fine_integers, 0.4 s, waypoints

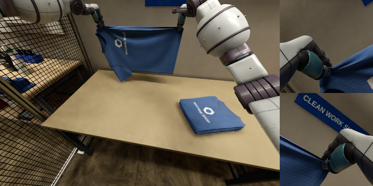R 1044 -120 513, 58 0 -81, 81 1 58, 0, tips 22 45 153, 29 65 156, 7 63 155. L 1046 465 517, 58 -1 -81, -81 0 -58, 0, tips 20 -46 154, 32 -64 155, 5 -63 154. Base. Head 10 42. Camera 217 15 602, 73 13 -67, 17 -98 0
104374,-11960,51317,18560,18759,5971,0,2152,4516,15345,2932,6489,15552,726,6315,15471,104601,46526,51680,-18694,18669,-6092,0,1987,-4590,15374,3174,-6394,15542,461,-6300,15406,0,0,0,1758,7326

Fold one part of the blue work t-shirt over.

106563,-11708,53086,18627,18809,5940,58,2589,7958,13862,2854,3882,14342,680,5316,14908,106742,46870,53408,-18707,18721,-5924,0,2547,-8111,13889,2788,-3928,14423,648,-5413,14948,-33,-41,-6,1758,7322
